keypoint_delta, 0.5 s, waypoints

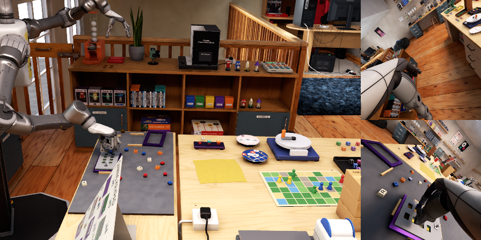R -278 754 1462, 16 98 -8, 99 -16 -5, 0, tips 18 39 122, 19 63 124, 7 48 69, -11 46 62. L -348 366 2176, 0 100 0, -93 0 -37, 104, tips 9 10 133, 25 -112 135, 6 -113 135, -11 -113 131. Base. Camera 804, 1 37 93, 100 -4 0

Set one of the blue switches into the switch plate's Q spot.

R505510516497500501506498502t501508498i501493497m500501499r500500499 L500500500499499500499499500 B500500500
